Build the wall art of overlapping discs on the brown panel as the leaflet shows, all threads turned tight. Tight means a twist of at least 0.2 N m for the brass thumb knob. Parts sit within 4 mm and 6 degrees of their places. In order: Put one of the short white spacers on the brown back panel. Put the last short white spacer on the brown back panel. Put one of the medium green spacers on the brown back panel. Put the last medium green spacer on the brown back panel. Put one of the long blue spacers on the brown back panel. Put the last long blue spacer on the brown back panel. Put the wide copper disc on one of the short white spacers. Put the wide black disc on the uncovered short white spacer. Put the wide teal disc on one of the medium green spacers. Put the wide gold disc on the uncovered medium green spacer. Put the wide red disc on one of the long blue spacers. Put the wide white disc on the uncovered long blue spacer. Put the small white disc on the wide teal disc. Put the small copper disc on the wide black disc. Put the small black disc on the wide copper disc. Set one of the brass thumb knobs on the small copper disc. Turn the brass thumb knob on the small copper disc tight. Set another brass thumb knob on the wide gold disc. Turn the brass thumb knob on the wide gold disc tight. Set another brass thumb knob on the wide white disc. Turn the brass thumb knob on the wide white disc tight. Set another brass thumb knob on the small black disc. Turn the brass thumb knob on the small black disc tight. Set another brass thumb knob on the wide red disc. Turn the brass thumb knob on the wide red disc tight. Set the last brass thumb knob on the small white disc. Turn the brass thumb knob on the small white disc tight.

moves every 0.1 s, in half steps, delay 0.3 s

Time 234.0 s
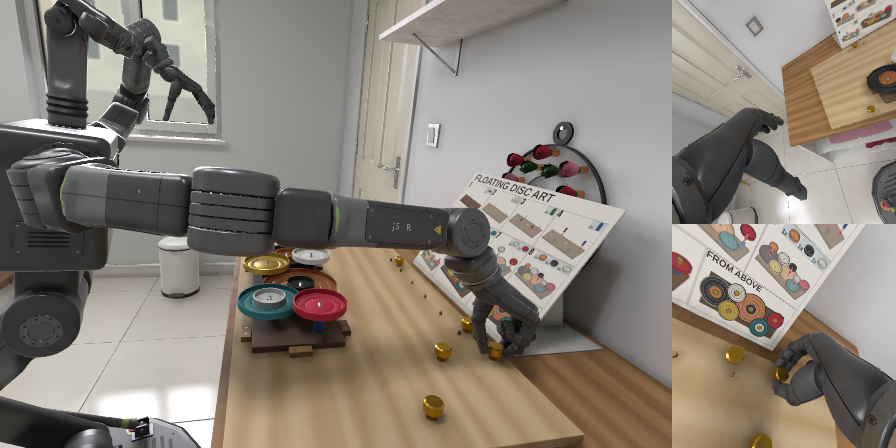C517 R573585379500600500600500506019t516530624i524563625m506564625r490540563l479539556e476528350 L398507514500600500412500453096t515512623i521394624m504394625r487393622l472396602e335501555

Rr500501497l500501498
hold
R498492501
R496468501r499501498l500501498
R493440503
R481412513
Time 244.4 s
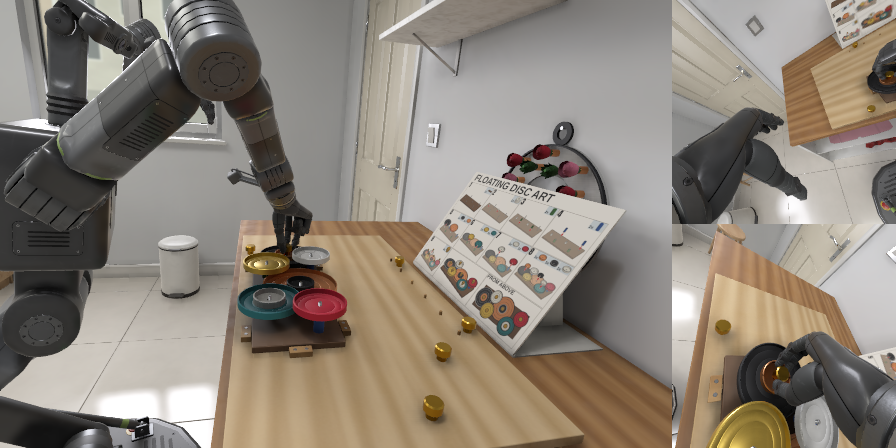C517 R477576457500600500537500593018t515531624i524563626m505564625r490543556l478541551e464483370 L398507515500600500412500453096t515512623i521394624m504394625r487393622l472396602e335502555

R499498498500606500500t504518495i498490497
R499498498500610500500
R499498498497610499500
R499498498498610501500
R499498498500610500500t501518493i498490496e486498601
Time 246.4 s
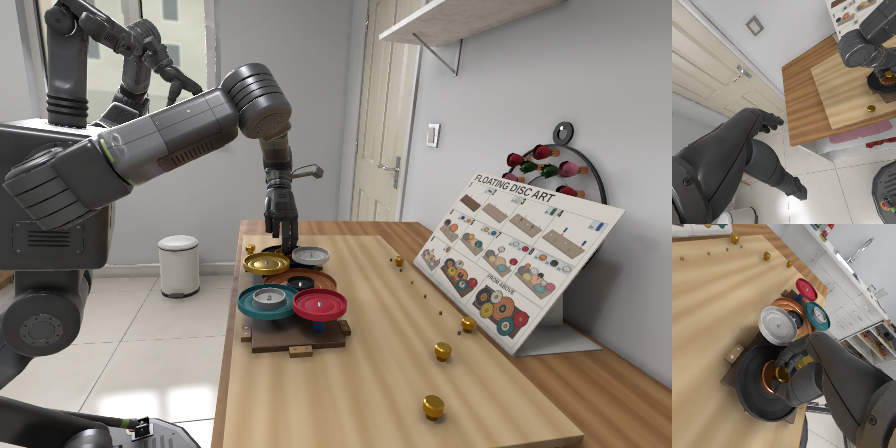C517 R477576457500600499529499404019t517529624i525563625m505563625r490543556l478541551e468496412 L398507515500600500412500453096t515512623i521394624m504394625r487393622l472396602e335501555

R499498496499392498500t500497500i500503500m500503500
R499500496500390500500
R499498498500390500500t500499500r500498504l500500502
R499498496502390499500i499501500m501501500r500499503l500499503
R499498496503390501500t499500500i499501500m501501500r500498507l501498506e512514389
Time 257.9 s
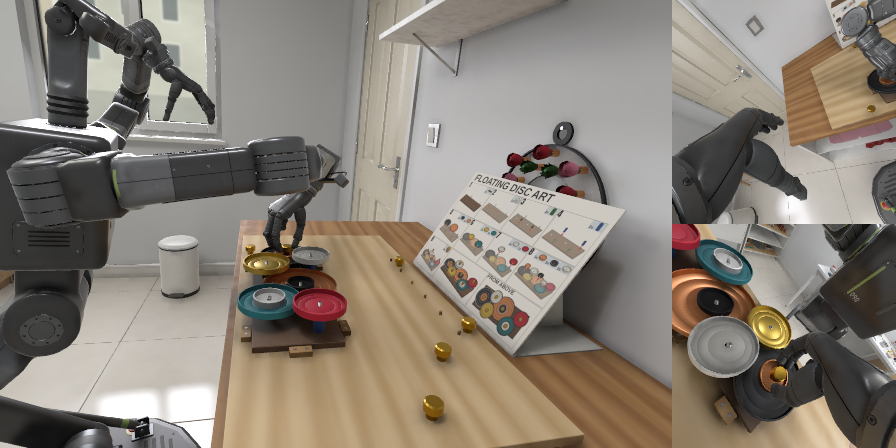C517 R477576458499600501429500430030t515525625i524570625m506569625r490540566l478539559e479519404 L398507515500600500412500453096t515512623i521394624m504394625r487393622l472396602e335501555

R501498497499490498500
hold
hold
R499498498500502500500t500505500i500496500m500496500
R499500498500504500500t500506500i500495500m500495500
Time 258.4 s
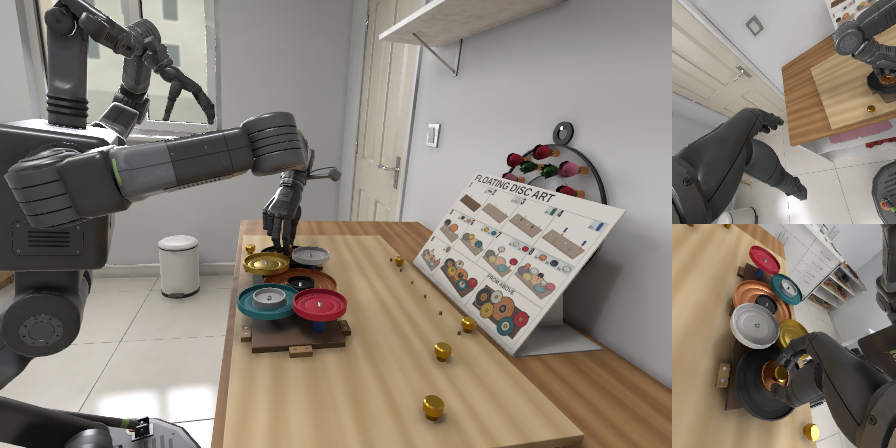C517 R477576458500600500476500403030t515525625i524570625m506569625r490540566l478539559e476513409 L398507515500600500412500453096t515512623i521394624m504394625r487393622l472396602e335501555

R499500496500512500500t500506500i500495500m500495500
R499500496502522499500t500505500i500495500m500494500
R501498497502544499500t500505499i499498500m500498499
R501498497500564500500t501512496i499496498m500495497r500500498l501500499e506508487
R499500498500586500500t503520493i498493497m500492496r500500497l501500497
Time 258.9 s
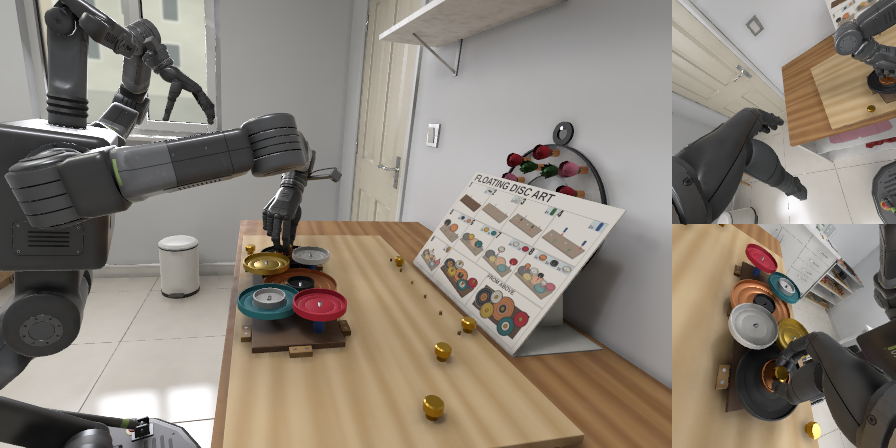C517 R477576458500600499471500404021t515529625i524565625m506565626r490540566l478539559e476514409 L398507515500600500412500453096t515512623i521394624m504394625r487393622l472396602e335501555

R499498496500600500500t503521493i499491497m500490496e514508458
R499498496503608501500r500500497e516502441
R499496496503608501500m499490496r500500497l501500498
R499496496502610499500l501501498e512496412
R499498496500610500500t503520493r500500497l500501498
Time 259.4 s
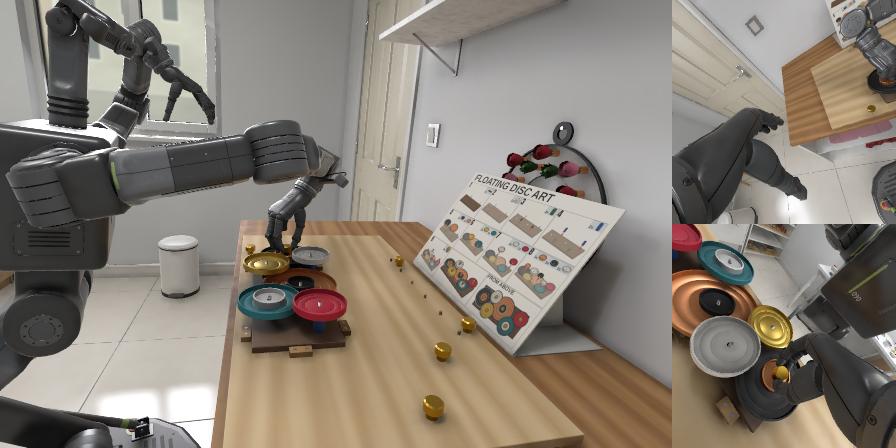C517 R477576458500600499417500444018t515531624i524564625m507564625r490540563l479539556e478516404 L398508515500600500412500453096t515512623i521394624m504394625r487393622l472396602e335501555

R499496496500610500500l500500498e501484404
R499498496500610500500r500501497l500500498
R497496497502608499500e490494397
R497496497502608499500
R497496499502606499500i498491497r499501499l500501499e474460424
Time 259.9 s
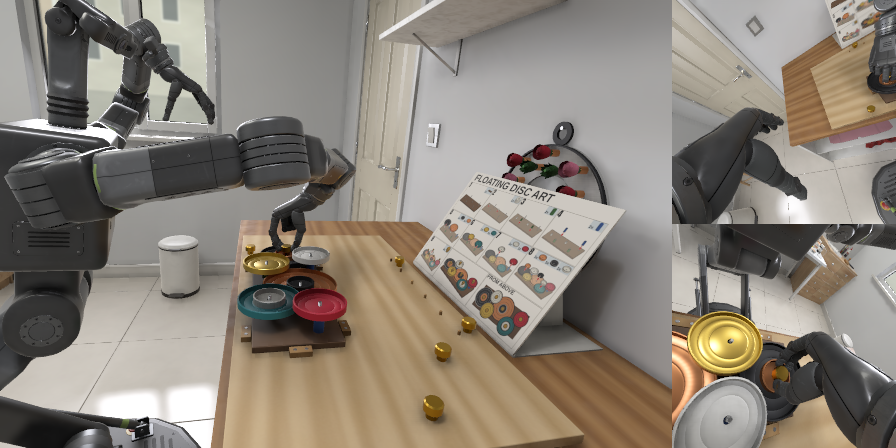C517 R478576457500600499407501538018t515531624i525564625m506564625r490540559l479540553e481515382 L398507515500600500412500453096t515512623i521394624m504394625r487393622l472396602e335502555

R497496499502602499500
R497496499502588499500e464420477
R498496501502574499500t504520493r500501499l500501499
R498498501500566500500
R498496501500560500500e446390554
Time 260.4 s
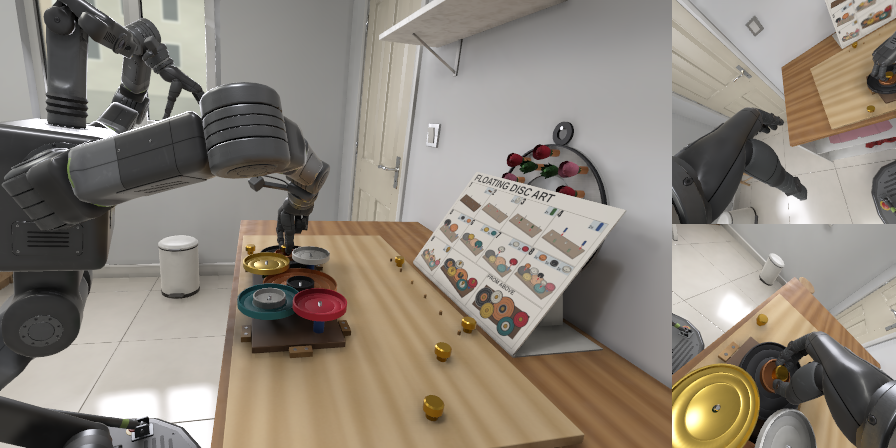C517 R477576457500600499475500597018t515531624i524564625m506564625r490542557l479541552e476507362 L398507514500600500412500453096t515512623i521394624m504394625r487393622l472396602e335501555

R497496499500550500500e459424545
R498496501499542498500e478462527
R498498501500540500500e494490513
R498496501500540500500e506508500
R498496501500542500500e518526491
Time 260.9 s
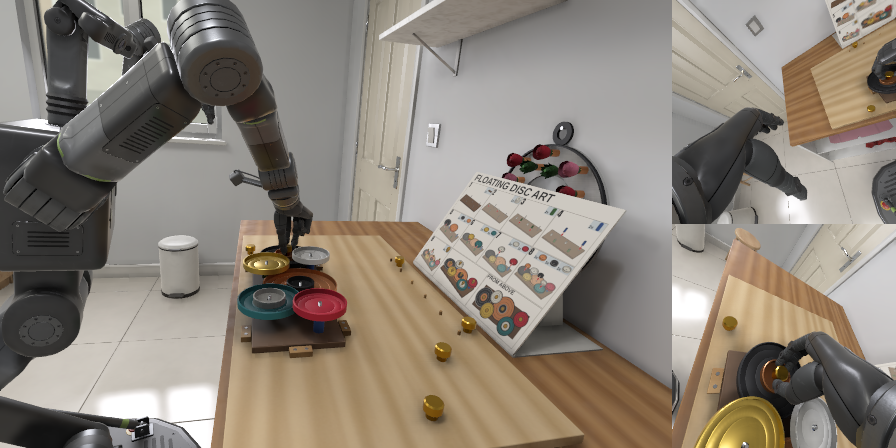C517 R477576457499600500526500597018t515531624i524564625m506564625r490542556l478542551e465484369 L398507515500600500412500453096t515512623i521394624m504394625r487393622l472396602e335501555

R498498501499560498500e533546496
R500498500499584498500e542562516
R500496500499604498500e540552549
R501496502500610500500
R501496502500612500500
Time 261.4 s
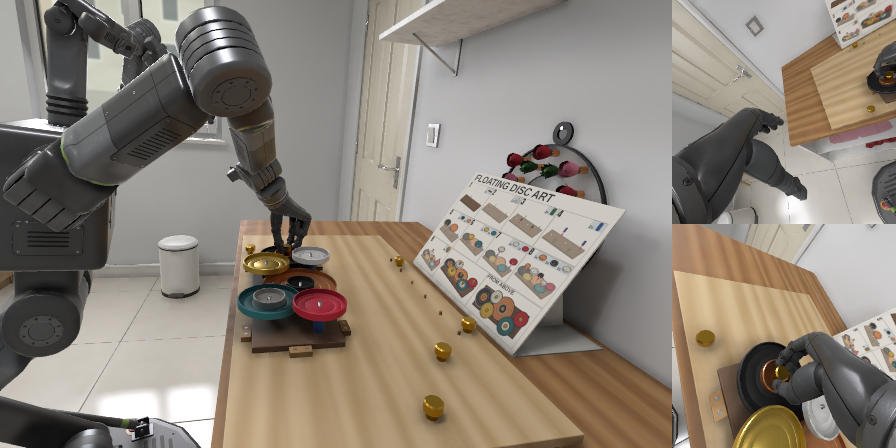C517 R477577457500600500565500576018t515531624i524564625m506564625r490542556l478542551e468487369 L398507515500600500412500453096t515512623i521394624m504394625r487393622l472396602e335501555

R501496502499612498500e491488612
R500496500497612499500
R502496499497612499500e485502597
R502496499498610501500
R502496499498612501500
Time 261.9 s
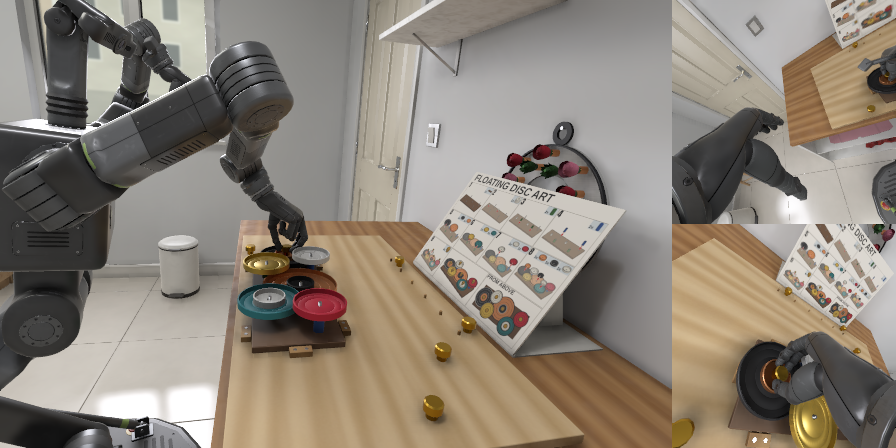C517 R477576457500600501600500491018t515531624i524564625m506564625r490542556l478542551e472493388 L398507515500600500412500453096t515512623i521394624m504394625r487393622l472396602e335501555

R501496497498612501500e490518559
R499496498498610501500e489516551
R499496498498580501500
R499496496499538503500
hold
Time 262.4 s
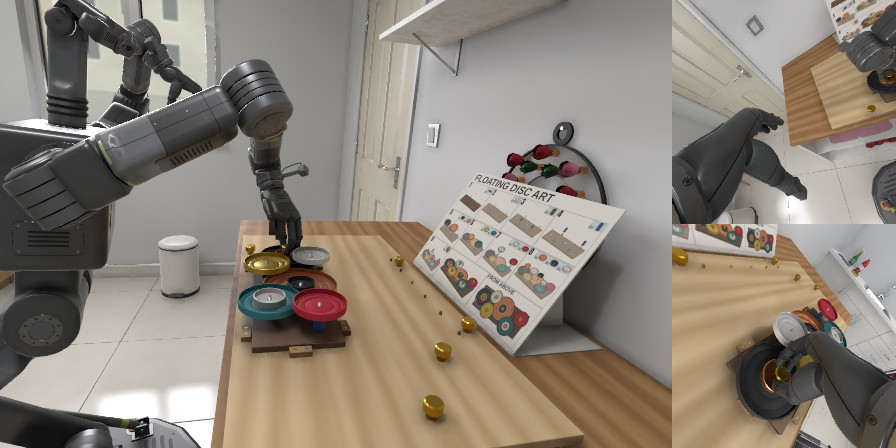C517 R477577458501600500549500413018t515531624i524564625m506564625r490542556l478542551e469495408 L398507515500600500412500453096t515512623i521394624m504394625r487393622l472396602e335501555

hold
R497496497500500500500
hold
hold
R499496496500494500500t501513496i498494498m500495498
